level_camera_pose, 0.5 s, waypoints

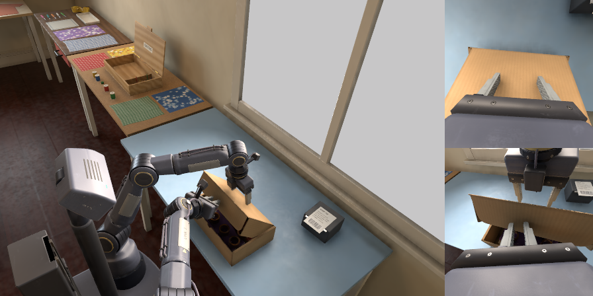R -2 881 776, 47 56 68, 82 0 -57, 20. L 100 904 834, 13 99 9, 58 0 -81, 80. Base. Camera 1070, 2 63 78, 100 -3 0
R500720444547556568582500443020 L525726459513599509558500419080 B500500500

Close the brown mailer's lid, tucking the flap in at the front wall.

R503721446547556568582500443020 L527725460
